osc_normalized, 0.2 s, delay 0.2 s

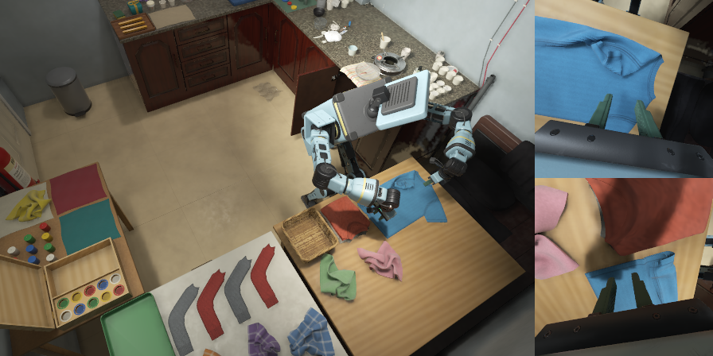R 572 -187 868, -10 9 -99, -99 -9 10, 28. L 532 167 883, -26 -2 -96, -8 100 0, 40. Base. Camera 1033 -1070 2361, -50 27 -83, 44 90 3

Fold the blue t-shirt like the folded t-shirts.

[0.018, 0.005, 0.009, 0.014, -0.024, -0.006, 0.50, 0.000, 0.000, 0.000, 0.000, 0.000, 0.000, 0.27, 0.000, 0.000, 0.000]
